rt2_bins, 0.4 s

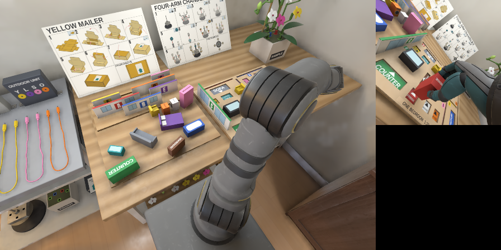R 285 -374 127, 10 -8 -99, 100 2 9, 31, tips 13 17 105, 18 61 105, 3 61 105. Base. Camera 4 123 612, 53 -28 -80, -48 -88 0

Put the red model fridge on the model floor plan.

0 128 126 113 128 128 128 204 128 128 128 128 128 128 128 128 128 128 128 128
